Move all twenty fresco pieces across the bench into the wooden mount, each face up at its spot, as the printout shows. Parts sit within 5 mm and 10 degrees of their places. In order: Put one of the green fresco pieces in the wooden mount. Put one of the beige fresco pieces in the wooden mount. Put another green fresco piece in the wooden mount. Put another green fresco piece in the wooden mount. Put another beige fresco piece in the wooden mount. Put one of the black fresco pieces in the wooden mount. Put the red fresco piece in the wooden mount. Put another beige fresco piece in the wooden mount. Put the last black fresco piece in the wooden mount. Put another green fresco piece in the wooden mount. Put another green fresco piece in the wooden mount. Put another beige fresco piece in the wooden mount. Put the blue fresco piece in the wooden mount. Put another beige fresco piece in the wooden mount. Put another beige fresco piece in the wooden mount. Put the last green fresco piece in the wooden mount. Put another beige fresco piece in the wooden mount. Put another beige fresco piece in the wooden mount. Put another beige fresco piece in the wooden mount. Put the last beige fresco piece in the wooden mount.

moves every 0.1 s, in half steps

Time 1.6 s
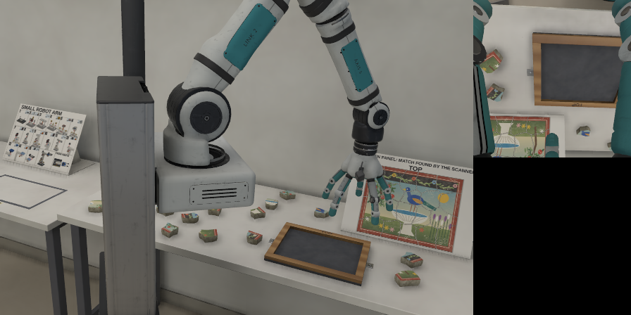C519 R589621512500600500472500596158t500410647i585472647m553573647r447573647l415472647e530479489

R498498498
Ri502499499l498499499
Ri510497495l490497495
Ri519494489l481494489
R500498496i518494489l482494489
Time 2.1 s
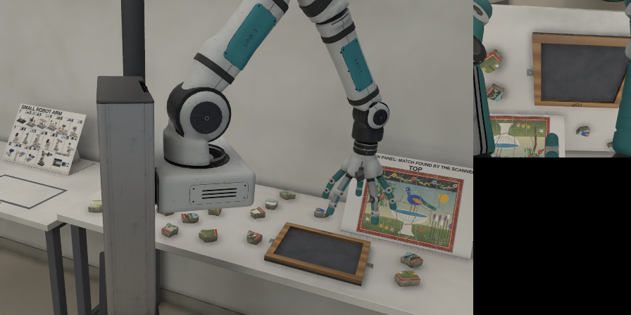C519 R589621512500600500472500596158t500410647i598468640m553573647r447573647l402468640e530479489

Ri516495489l484495489
Ri512496491l488496491
hold
hold
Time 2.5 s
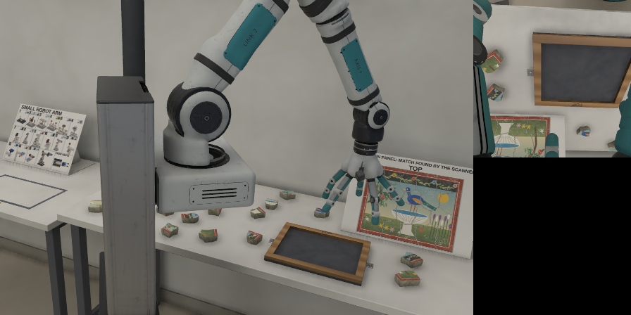C519 R589621511500600500472500596158t500410647i612463630m553573647r447573647l388463630e530479489

R502498500
R515496507504500498500
R533492516506500498500
R556488526510502497500
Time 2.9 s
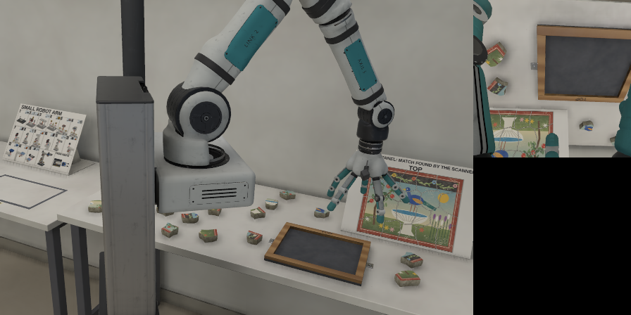C519 R595620515501600503472498596158t500410647i613463629m553573647r447573647l387463629e531480490

R573486537514502495500
R581484540516502493500
R583484542516502493500
R583484542516500493500
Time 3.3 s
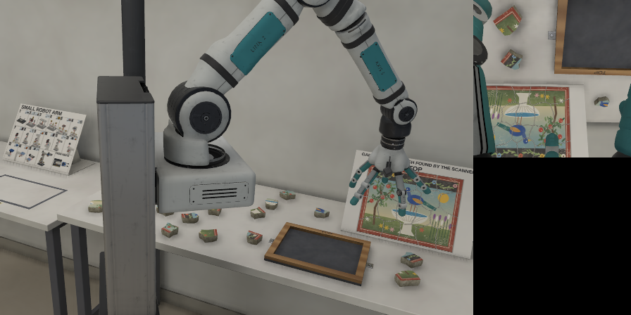C519 R613617524505599513473488596158t500410647i613463629m553573647r447573647l387463629e538485491

R585484542516500493500
R585482542516502493500
R583484542516502493500
R575484536517502493500
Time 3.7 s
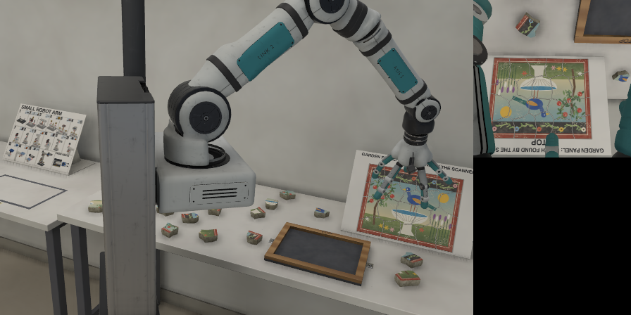C519 R632614535509597524473479594158t500410647i613463629m553573647r447573647l387463629e546493493

R565486531516502495500
R548490522512502495500
R531492516508500495500
R517494507506500498500
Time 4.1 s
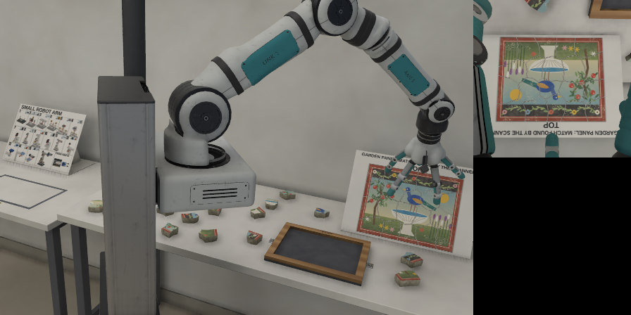C519 R642612540512594531473473592158t500410647i613463629m553573647r447573647l387463629e551499494

hold
hold
hold
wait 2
R498496496
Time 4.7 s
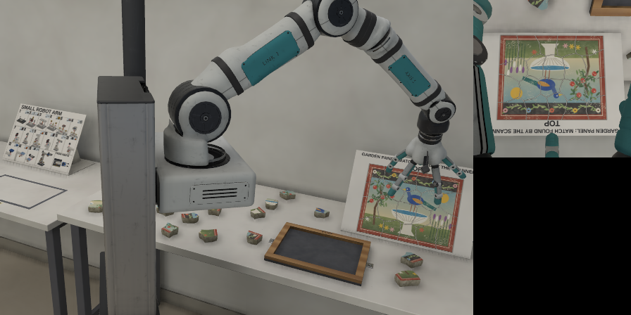C519 R642612540512594532473472592158t500410647i613463629m553573647r447573647l387463629e551499494

R496496494
hold
hold
R500498498
hold
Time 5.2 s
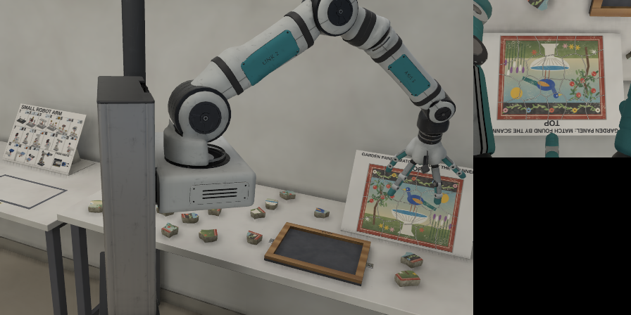C519 R642612540512594532473472592158t500410647i613463629m553573647r447573647l387463629e551499494

R486496499
R462492503
R433486511
R407482515
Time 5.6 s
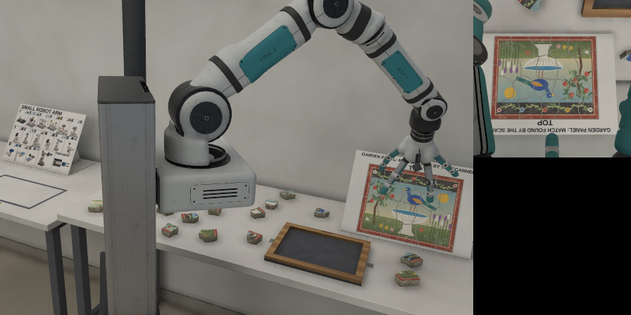C519 R634611541512594532473472592158t500410647i613463629m553573647r447573647l387463629e546493494

R397482516
R399482516
R415486512
R438490509
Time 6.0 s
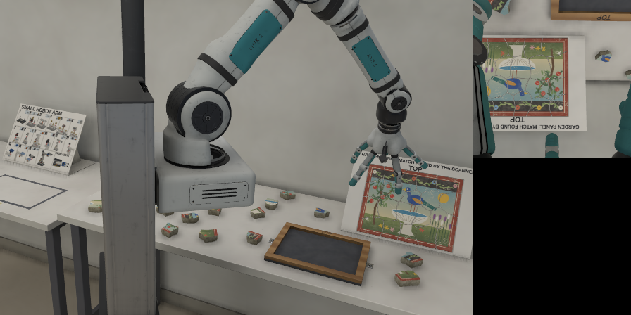C519 R613607545513594532473472592158t500410647i613463629m553573647r447573647l387463629e534482494

R464494505
R484496501
hold
hold
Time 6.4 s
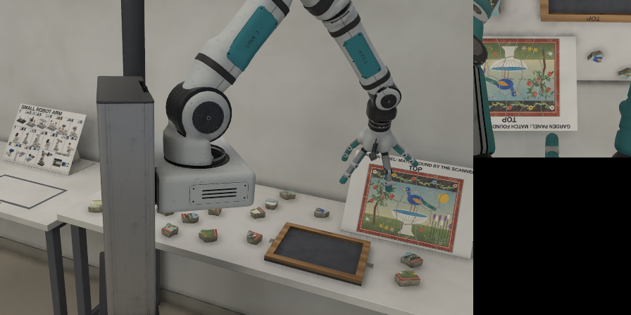C519 R608607546512594532473472592158t500410647i613463629m553573647r447573647l387463629e531481494

hold
B500500507
B500501518
B501501531
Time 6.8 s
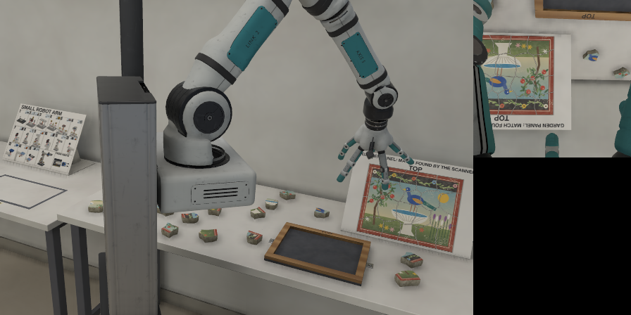C519 R606607551511594533470472591158t500410647i613463629m553573647r447573647l387463629e530481495

B501502543
B501502553
B501502562
B502502569
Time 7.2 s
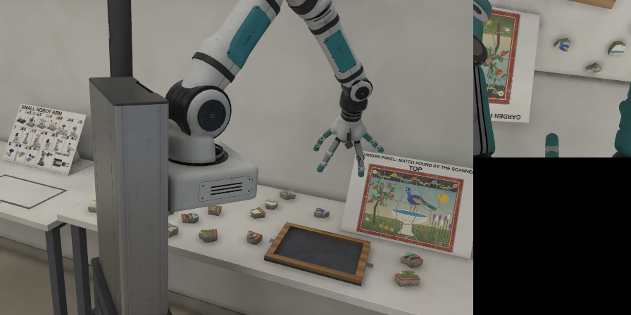C519 R590607574505594534455472585158t500410647i613463629m553573647r447573647l387463629e526481505

B502503573
B502503575
B501503576
B501503573
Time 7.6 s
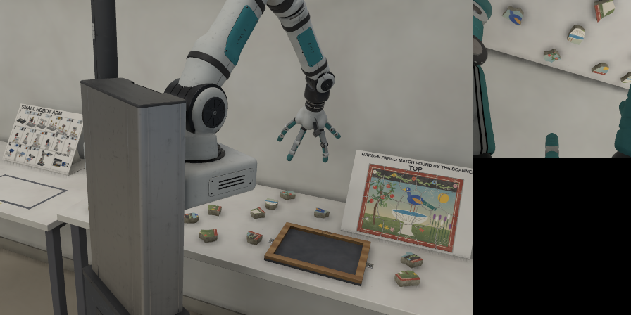C519 R563607600498594534437472573158t500410647i613463629m553573647r447573647l387463629e516481518

B501502568
B501502561
B501502552
B501502541
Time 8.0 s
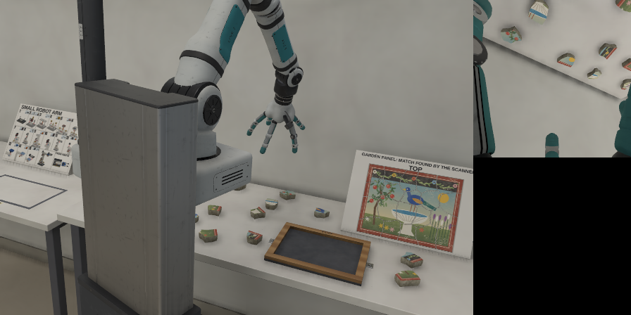C519 R539607615492594533425472561158t500410647i613463629m553573647r447573647l387463629e506481527

B501501529
B501500516
hold
hold
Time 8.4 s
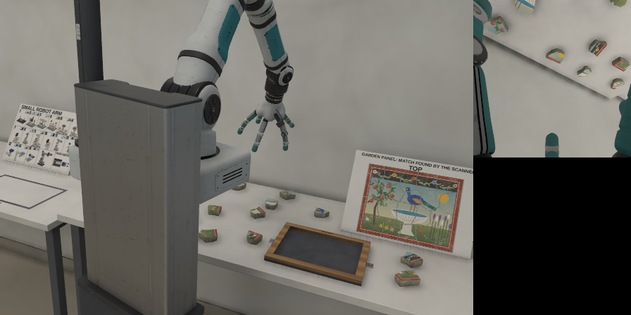C519 R534607618490594533423472557158t500410647i613463629m553573647r447573647l387463629e503481530

hold
hold
hold
R502504496e500508502
R502516496e500518502
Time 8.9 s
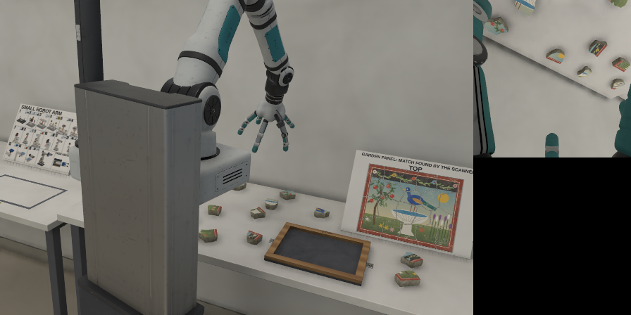C519 R534608618490594533423472557158t500410647i613463629m553573647r447573647l387463629e503481529

R500528498e500532502
R500540498e500542502
R500550496e502548504
R502550496e502548506
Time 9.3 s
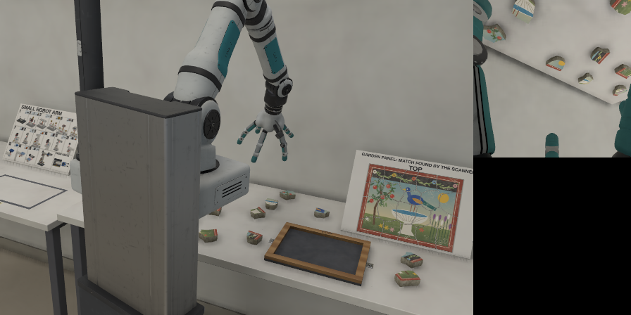C519 R534618618490594533423472557158t500410647i613463629m553573647r447573647l387463629e503489530

R502544496e502544504
R500538498e500542502
R500538498e500542500
R500538496e500542500
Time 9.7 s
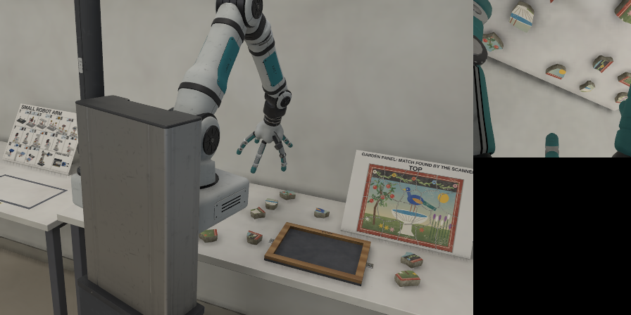C519 R534627618490594533423472557158t500410647i613463629m553573647r447573647l387463629e504499530

R500538496e500542500
R502540498e500542502
R502540498e500542502
R500536496e500540500
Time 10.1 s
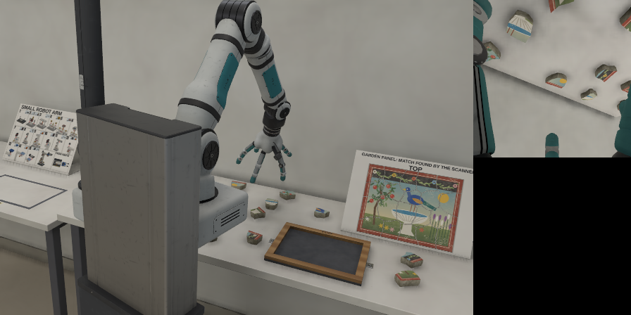C519 R534636618490594533423472557158t500410647i613463629m553573647r447573647l387463629e504508530

R500536496e500540500
R500534498e500540500
R500528498e498538496
R500514498e498524496
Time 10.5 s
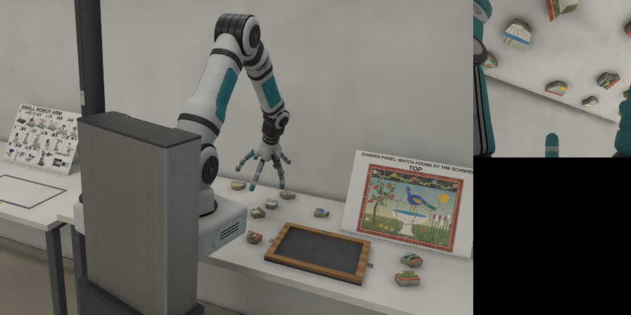C519 R534643618490594533423472557158t500410647i613463629m553573647r447573647l387463629e503516530

hold
hold
hold
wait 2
R498500496t500504500m498497500r502497500
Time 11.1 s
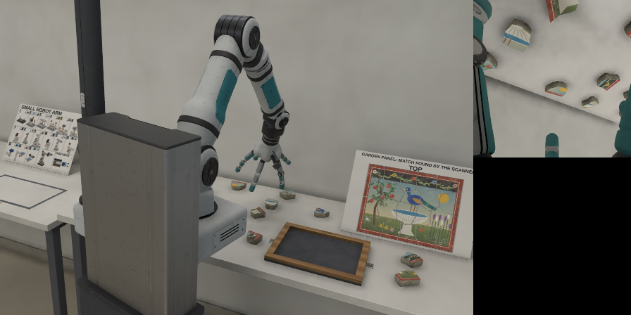C519 R534643618490594533423472557158t500410647i613463629m553573647r447573647l387463629e503517530

R494502496498502500500t500507500m496494500r504494500
R488504497498506500500t500510500m494492500r506492500
R484508497498508502500t500510500m494492500r506492500
R482510495496510502500t500509500m494492500r506492500
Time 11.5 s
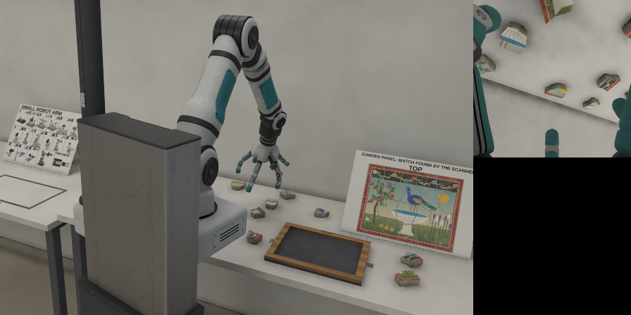C519 R531645618491594532425472561142t500421647i613463629m547564647r453564647l387463629e502517530

R480510496494512502500t500507500m494492500r506492500
R476512496492514503500t500505500m494491500r506491500
R472514496492514503500t500505500m494491500r506491500
R470514496492516505500t500506500m494491500r507491500
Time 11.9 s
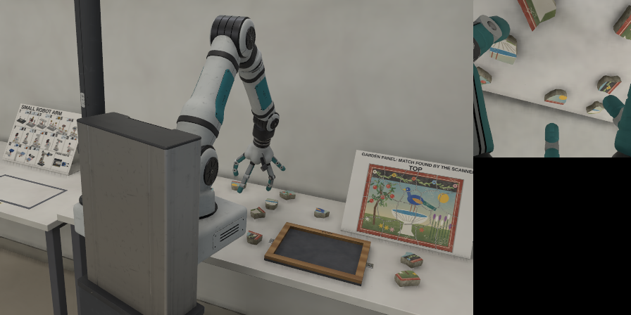C519 R526648617492596528432475569120t500429647i613463629m539554647r461554647l387463629e500518532

R469514494492516505500t500507500m493491500r507491500
R467516494492516503500t500508500m493491500r507491500
R468516496494516500500t500508500m493491500r507491500
R468516496494516500500t500508500m493491500r507491500
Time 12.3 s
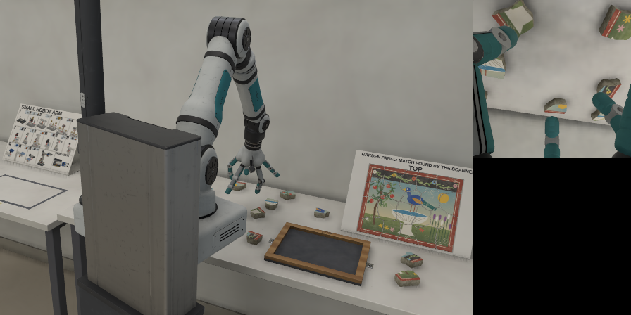C519 R519652617494597523442478578096t500438647i613463629m532543647r469543647l387463629e497519534

R470516496492516503500t500508500m493491500r507491500
R469516494492516503500t500509500m493490500r507490500
R468516496494516502500t500510500m497495500r503495500
R468514496494514502500t500510500m497495500r503495500
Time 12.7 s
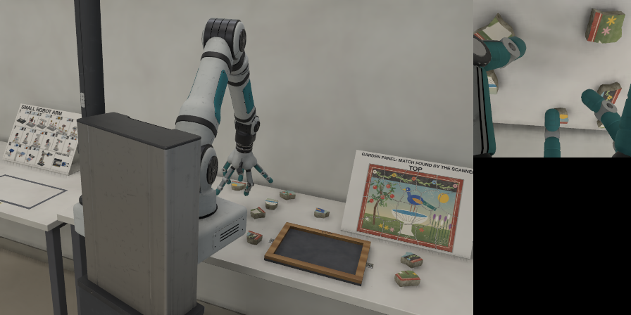C519 R512656616495598518453481586072t500449647i613463629m524533647r476533647l387463629e495520537

R467514494492516501500t500511500m498497500r502497500
R467516494492516501500
R468516496494516500500t500506500
R470516496494516500500t500502499m498498499r502498499
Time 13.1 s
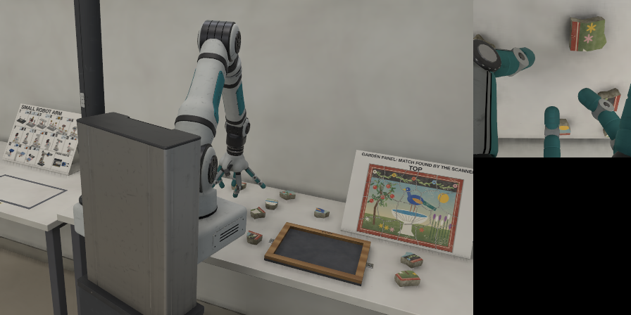C519 R505659615496599513464486592060t500460647i613463629m522530647r478530647l387463629e492522540

R470516496494516500500t500506498i498501501m496495498r503496498l502501501
R470514496494516500500t500502500i500501500m499500500r500500499l500501500
R470514496494516500500i501500499m501501500r499501500l499500499
R472514496494516500500
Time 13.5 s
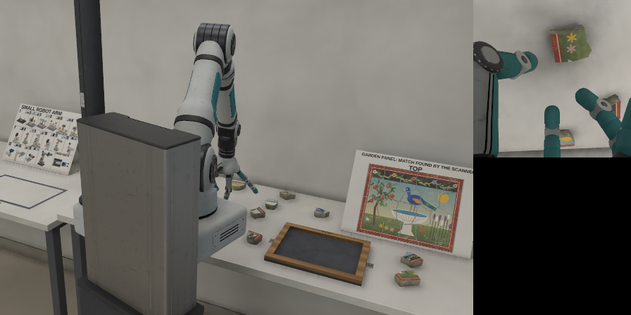C519 R498663615498600509475491596055t500463646i612464629m520528646r479529646l388464629e489524543

R474512496494516500500r499501501
R476510496494516500500
R478510496494516498500
R482510497494514498500
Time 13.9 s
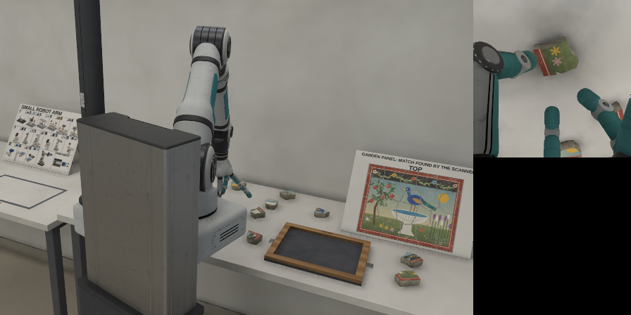C519 R493666614499600504487496599058t500463647i613464629m522529646r478530647l387464629e486526546

R484508497494514498500
R486506497496512500500
R488504497498508500500
R492502497498506500500
